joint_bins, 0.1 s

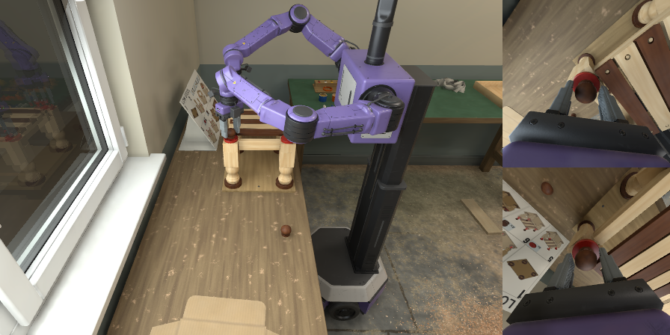R joints 129 21 40 82 111 81 135, 572 -163 267, 0 0 -100, -84 54 0, 48. L joints 92 25 96 77 -50 -119 -137, 572 95 268, 0 0 -100, -76 -64 0, 48. Torso joints 831. Base. Camera 472 1174 897, 2 -80 -60, -100 -2 0

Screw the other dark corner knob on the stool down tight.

126 130 131 128 124 131 83 129 135 128 119 127 132 135 167 129 126 128 128 128
